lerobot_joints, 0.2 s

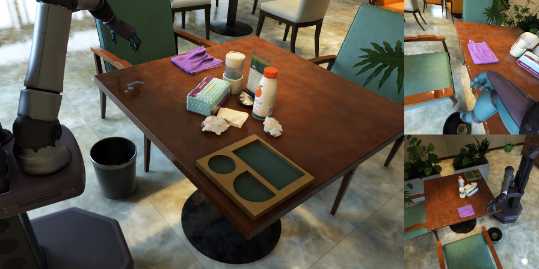R joints -52 35 12 72 136 -59 -67, 456 506 832, 6 38 -92, 90 -42 -12, 68, tips 15 5 124, 21 88 126, 4 88 125, -12 89 122, -27 91 108. Torso joints 427. Base. Camera 86 -814 1402, 40 68 -61, 88 -46 7
{"j1.pos": -51.6, "j2.pos": 35.2, "j3.pos": 12.4, "j4.pos": 71.6, "j5.pos": 136.2, "j6.pos": -58.8, "j7.pos": -67.2, "grip.pos": 71, "thumb_x.pos": 15.0, "thumb_y.pos": 5.4, "thumb_z.pos": 124.3, "index_x.pos": 21.1, "index_y.pos": 88.0, "index_z.pos": 125.6, "middle_x.pos": 4.2, "middle_y.pos": 88.4, "middle_z.pos": 125.3, "ring_x.pos": -12.3, "ring_y.pos": 89.4, "ring_z.pos": 121.6, "little_x.pos": -27.4, "little_y.pos": 91.1, "little_z.pos": 108.5, "t1.pos": 426.7, "forward.pos": 0.0, "left.pos": 0.0, "turn_left.pos": 0.0}

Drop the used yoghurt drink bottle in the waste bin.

{"j1.pos": -46.9, "j2.pos": 30.6, "j3.pos": 12.1, "j4.pos": 71.4, "j5.pos": 139.3, "j6.pos": -64.0, "j7.pos": -69.9, "grip.pos": 71, "thumb_x.pos": 15.1, "thumb_y.pos": 4.8, "thumb_z.pos": 124.2, "index_x.pos": 21.1, "index_y.pos": 88.2, "index_z.pos": 125.6, "middle_x.pos": 4.1, "middle_y.pos": 88.8, "middle_z.pos": 125.1, "ring_x.pos": -12.2, "ring_y.pos": 89.2, "ring_z.pos": 121.6, "little_x.pos": -27.4, "little_y.pos": 91.1, "little_z.pos": 109.0, "t1.pos": 427.3, "forward.pos": 0.1, "left.pos": -0.1, "turn_left.pos": 0.0}
